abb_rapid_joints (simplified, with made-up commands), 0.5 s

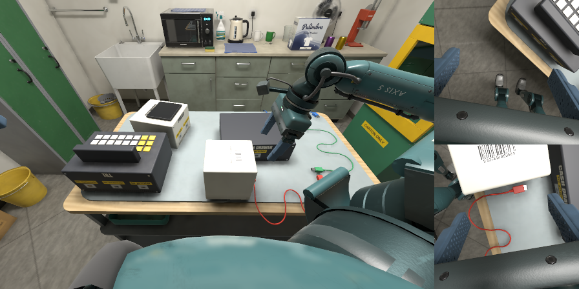R joints 111 96 -101 134 -79 83 -21, 313 -323 222, 15 24 -96, 86 -51 1, 92. L joints 123 49 -99 101 -77 92 50, 481 231 371, 27 -1 -96, -1 -100 1, 105. Torso joints 478. Base. Head -29 45. Camera 100 -40 539, 62 -35 -71, -49 -87 0
T_ROB_R: MoveAbsJ [110.5,96.5,-100.5,133.9,-79.3,83.4,-21.0], v10, fine, tool0;
T_ROB_R: g_MoveTo 92.4;
T_ROB_L: MoveAbsJ [123.3,49.5,-98.9,100.7,-77.4,92.1,50.2], v10, fine, tool0;
T_ROB_L: g_MoveTo 105.0;
Set_torso [478.4];
Set_base [0.0,0.0,0.0];
Set_head [-29.4,44.9];

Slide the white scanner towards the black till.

T_ROB_R: MoveAbsJ [104.3,95.2,-105.3,133.2,-85.9,74.9,-22.2], v100, fine, tool0;
Set_base [0.1,0.1,0.0];
Set_head [-29.3,44.9];
